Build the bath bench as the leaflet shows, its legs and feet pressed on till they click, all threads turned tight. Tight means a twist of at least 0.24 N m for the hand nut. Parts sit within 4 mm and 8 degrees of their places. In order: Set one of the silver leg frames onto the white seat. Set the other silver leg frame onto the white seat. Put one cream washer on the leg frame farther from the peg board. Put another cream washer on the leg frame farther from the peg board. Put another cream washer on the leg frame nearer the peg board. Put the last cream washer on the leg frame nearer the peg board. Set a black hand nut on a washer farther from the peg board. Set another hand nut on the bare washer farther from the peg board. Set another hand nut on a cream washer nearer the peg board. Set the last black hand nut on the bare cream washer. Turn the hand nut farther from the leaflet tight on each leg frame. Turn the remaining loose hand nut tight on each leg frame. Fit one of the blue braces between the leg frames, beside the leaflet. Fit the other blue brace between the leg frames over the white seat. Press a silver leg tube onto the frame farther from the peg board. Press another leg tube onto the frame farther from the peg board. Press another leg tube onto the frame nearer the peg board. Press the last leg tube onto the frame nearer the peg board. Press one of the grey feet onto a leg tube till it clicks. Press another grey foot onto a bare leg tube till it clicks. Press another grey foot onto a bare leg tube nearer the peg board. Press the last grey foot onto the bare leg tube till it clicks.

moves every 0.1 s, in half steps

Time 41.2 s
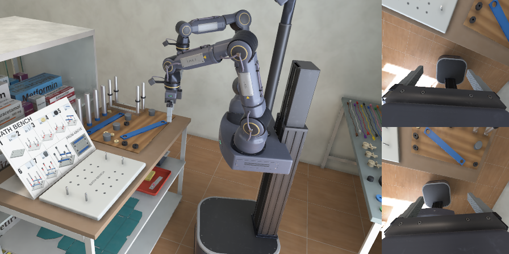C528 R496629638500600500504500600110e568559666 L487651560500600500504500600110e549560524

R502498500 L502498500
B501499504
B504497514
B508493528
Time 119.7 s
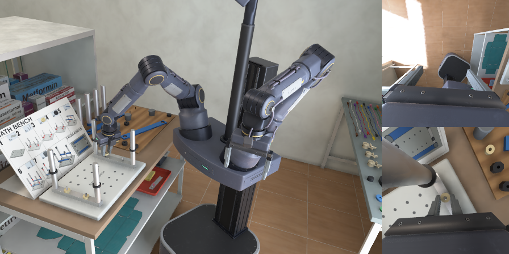C528 R413708561483597517570500571023e470591532 L551638446500600500409500542110e606561499

R502510502
R502512502
R500510502
R500506502
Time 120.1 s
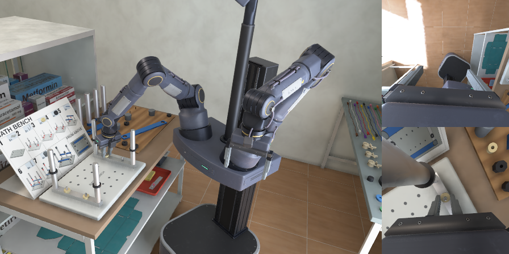C528 R413710561483597517570500571023e468592532 L551638446500600500409500542110e606561499

hold
hold
R500502502500500500519
hold
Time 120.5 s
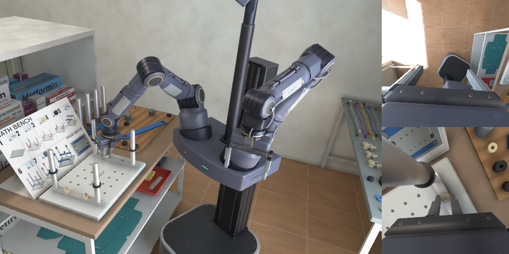C528 R413711561483597517570500571023e468592532 L551638446500600500409500542110e606561499

hold
hold
hold
R502498500
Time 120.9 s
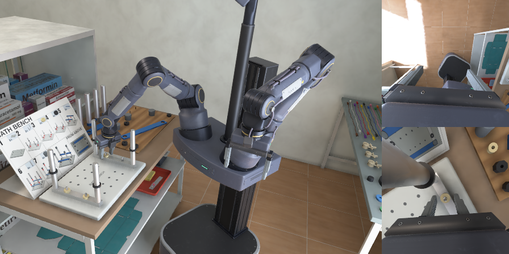C528 R413711561483597517570500571042e468592532 L551638446500600500409500542110e606561499

R502484500
R502460502
R509440505498494498500
R519434512495484492500
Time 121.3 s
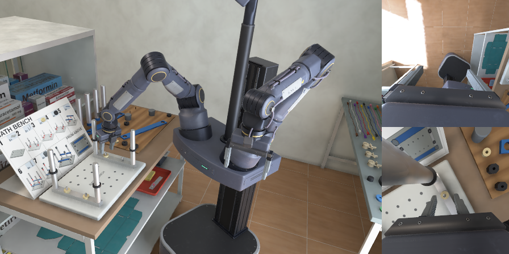C528 R414704561483597517569500572042e472588533 L551638446500600500409500542110e606561499

R526440526493476487500
R526456542492470483500
R521474558490468481500
R513488573490466481500
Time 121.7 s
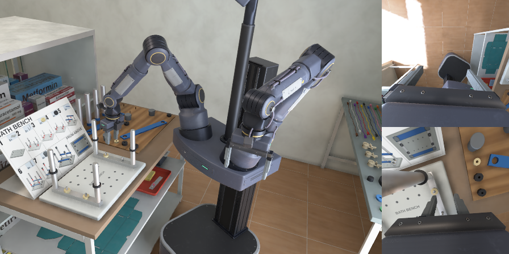C528 R419694570493599507551498586042e471576548 L551638446500600500409500542110e606561499

R506504586490468481500
R500518594492468481500e435506582
R495526597492470483500e433520576
R492532593493472485500e434528568
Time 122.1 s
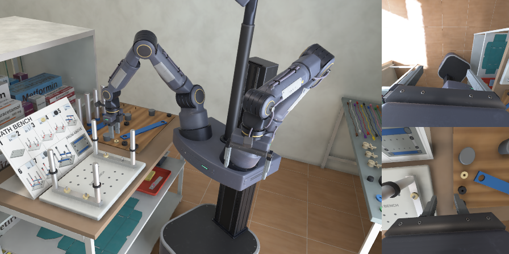C528 R419698589505600501530498595042e458575566 L551638446500600500409500542110e606561499

R491532581493478489500e443532559
R492530569495482492500e454532546
R495524553497488494500
R496520543498492496500
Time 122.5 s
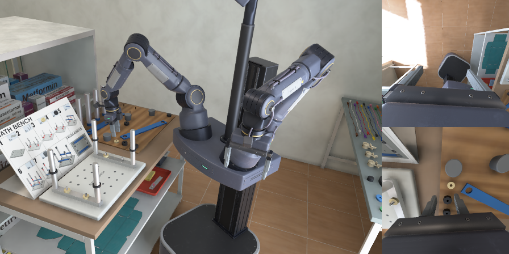C528 R417704601510599499519499598042e448582576 L551638446500600500409500542110e606561499

R497516532498494498500
R498512526
R500506518
hold
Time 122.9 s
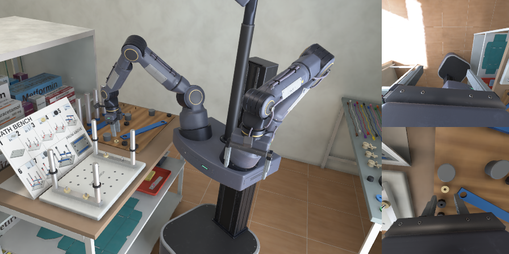C528 R416707607511599498517500599042e445584580 L551638446500600500409500542110e606561499

hold
hold
hold
R500524500500500498500
R500548500
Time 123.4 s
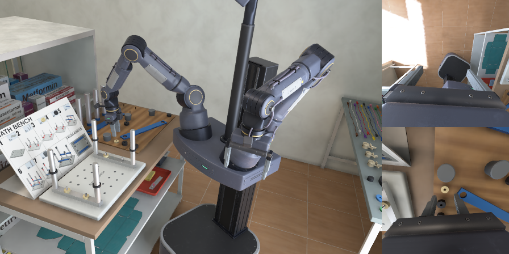C528 R416708607512599498517500599042e444586580 L551638446500600500409500542110e606561499

R498560500
R498550502
R502530502
R502510500
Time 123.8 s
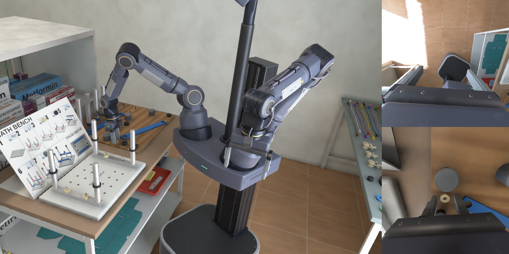C528 R416719607513599498517500599042e438593581 L551638446500600500409500542110e606561499

hold
hold
hold
hold
R502498502500500502460
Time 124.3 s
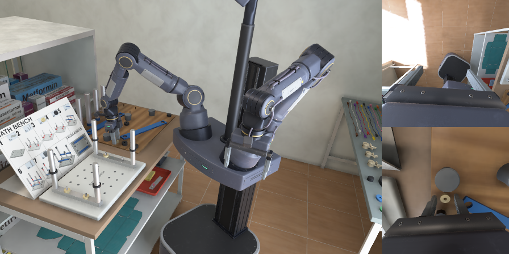C528 R416719607512599498517500599042e438593581 L551638446500600500409500542110e606561499

R502498502500500502460
R502498500500500500460
hold
R500500500500500500467
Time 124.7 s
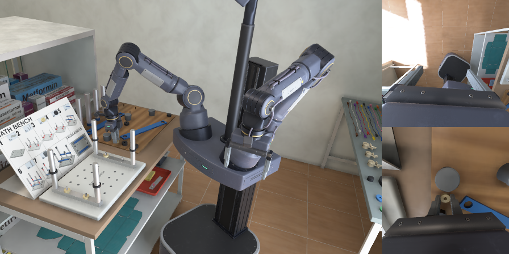C528 R416719607512599498517500599023e438593581 L551638446500600500409500542110e606561499

hold
R500492502
R500478502
R507464489500504500500
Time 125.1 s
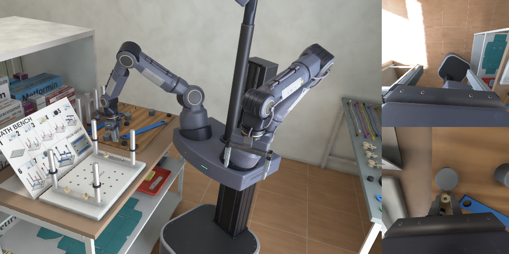C528 R416716607512599498517500599023e439592581 L551638446500600500409500542110e606561499

R517454466500512500500
R525448442500520500500
R532446427500524500500e549452447
R535446419500528500500
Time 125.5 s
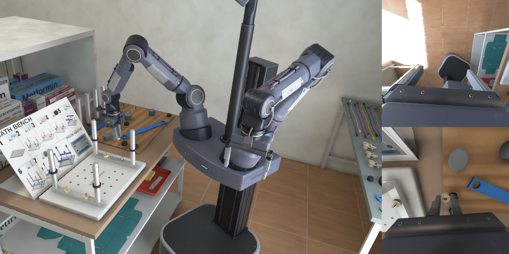C528 R421706594511599496531500595023e448583574 L551638446500600500409500542110e606561499

R537452416500530500500
R537460416500532498500
R534468415500534498500
R533478417498534500500
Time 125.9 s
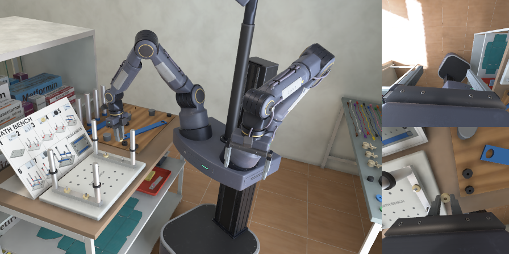C528 R428698577510599494552499585023e460575564 L551638446500600500409500542110e606561499

R531490421498534500500
R525500425500534500500
R523508424500534500500e531508445
R520512430500528500500
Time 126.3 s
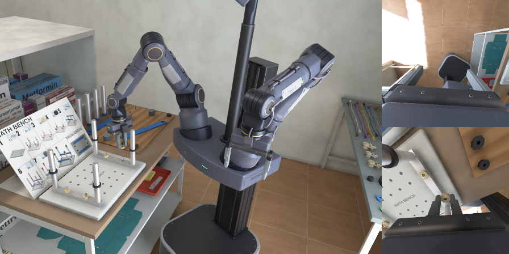C528 R433699560508599492571500570023e467574554 L551638446500600500409500542110e606561499

R517512440498520500500
R510514457498512500500
R504518482
R502522496
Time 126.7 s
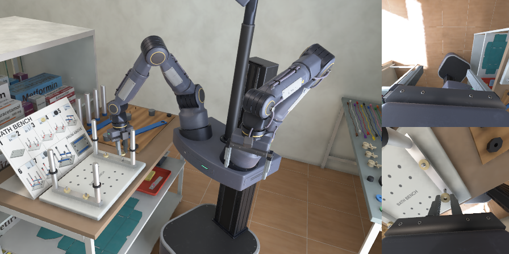C528 R435702553508599491576500565023e469576548 L551638446500600500409500542110e606561499

R500518502
R500512502
hold
hold
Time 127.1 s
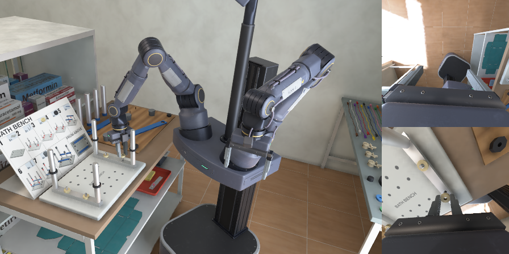C528 R434704553508599491576500565023e467578548 L551638446500600500409500542110e606561499

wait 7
R500500502
R500504500
R500508500
R500510502
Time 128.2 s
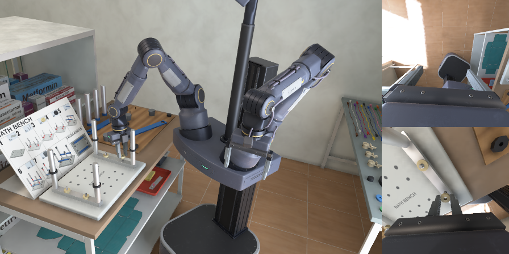C528 R434705553508599491576500565023e466579548 L551638446500600500409500542110e606561499

R500512502
R500512502
R500510502
R500510502
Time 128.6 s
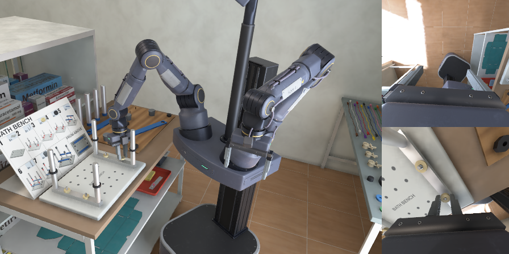C528 R434708553508599491576500565023e464580548 L551638446500600500409500542110e606561499

R500510502
R500510502
R502510500
R502510500
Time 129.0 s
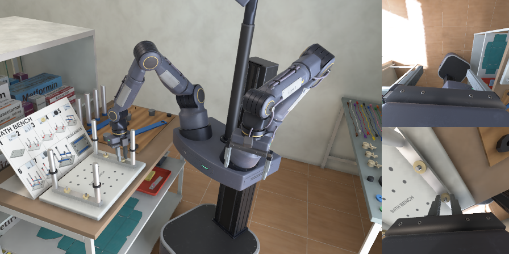C528 R434710553508599491576500565023e463582548 L551638446500600500409500542110e606561499

hold
hold
R500500502500500500516
hold
hold
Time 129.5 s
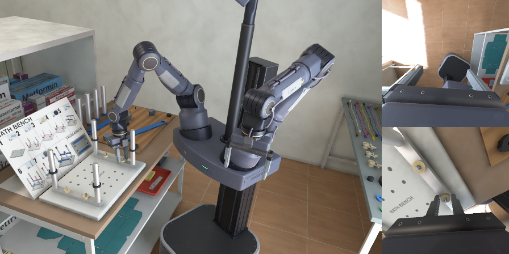C528 R434711553508599491576500565035e462582548 L551638446500600500409500542110e606561499

hold
R500496502
R502474502
R500450504
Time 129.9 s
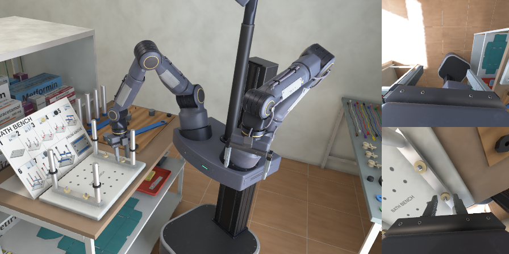C528 R434708553508599491576500565039e463581548 L551638446500600500409500542110e606561499

R488440525500500502500
R473446555502502502500e518474520
R461454580504502504500
R456462592504500504500
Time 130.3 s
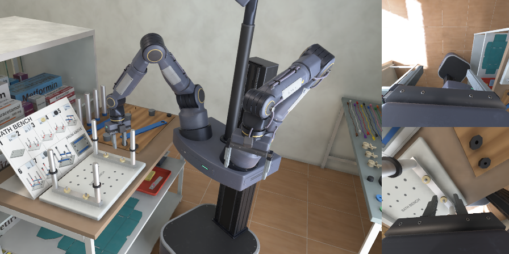C528 R428697565506600493577500564039e468575552 L551638446500600500409500542110e606561499

R453470603506500503500
R455478606506500503500
R457486604507500505500
R456492608507500507500
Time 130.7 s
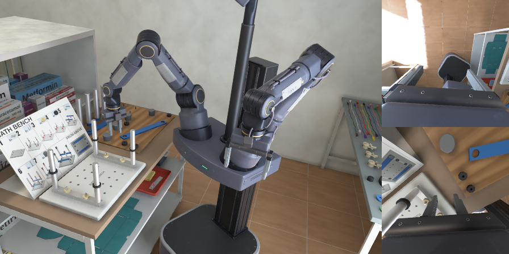C528 R419693586503600497576500564039e462574562 L551638446500600500409500542110e606561499

R456500610509502507500e459518538
R458504610509502507500e457522536
R461508606509500507500e457526538
R460510610509500507500
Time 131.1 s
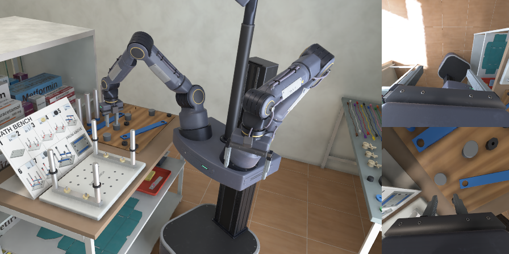C528 R410694609498600502577500564039e453578571 L551638446500600500409500542110e606561499

R462512608509500507500
R460514610511502509500
R460514610511502509500
R460512608509502509500
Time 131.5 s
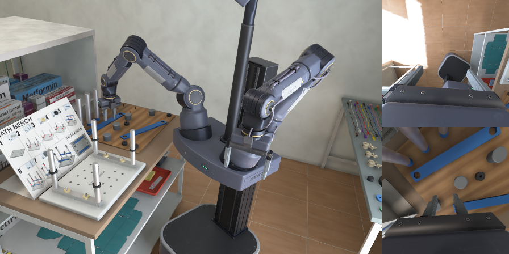C528 R401697632493599509578500563039e444585581 L551638446500600500409500542110e606561499

R460508610509500507500
R459504606509500507500
R462506596507500505500e470546547
R466508585
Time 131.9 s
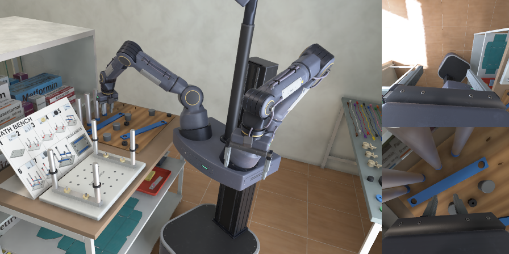C528 R393699653489598514578499563039e438594593 L551638446500600500409500542110e606561499

R479506552502500504500
R494500521
R502496500500500502500
R502496498
